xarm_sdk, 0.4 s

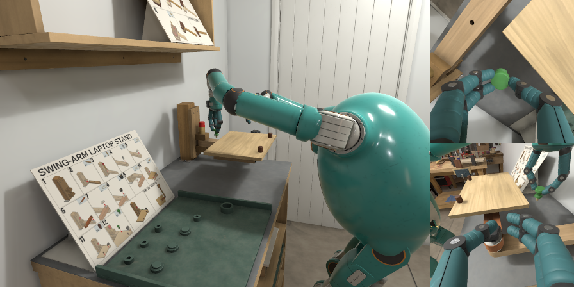R 527 -92 222, -18 92 -35, 98 19 -1, 14, tips 0 -16 145, 12 15 146, -12 15 147. L 613 89 205, 0 1 -100, -87 49 1, 19, tips 0 17 145, 12 -19 146, -12 -18 146. Base. Camera -168 1069 510, 60 -75 -29, -78 -62 -3
right.set_servo_cartesian([526.8, -91.9, 222.3, -178.5, -69.2, 99.4])
right.set_gripper_position(93)
right.move_thumb(0.0, -15.9, 145.1)
right.move_index(11.5, 14.8, 146.5)
right.move_middle(-11.5, 15.3, 146.9)
left.set_servo_cartesian([612.7, 89.0, 205.2, 179.6, 0.2, -119.6])
left.set_gripper_position(126)
left.move_thumb(0.0, 17.1, 144.9)
left.move_index(11.5, -19.3, 146.4)
left.move_middle(-11.5, -18.2, 146.3)
base.move(0.0, 0.0, 0.0)

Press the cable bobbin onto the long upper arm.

right.set_servo_cartesian([526.3, -92.8, 222.5, -178.5, -69.3, 99.5])
right.set_gripper_position(92)
right.move_thumb(0.0, -16.0, 145.6)
right.move_index(11.5, 15.4, 146.8)
right.move_middle(-11.5, 14.9, 146.6)
left.set_servo_cartesian([612.2, 88.3, 205.8, 179.6, 0.4, -119.6])
left.set_gripper_position(25)
left.move_thumb(0.0, -6.8, 133.1)
left.move_index(11.5, 1.6, 138.4)
left.move_middle(-11.5, 1.7, 138.3)
base.move(6.5, -33.3, -7.3)
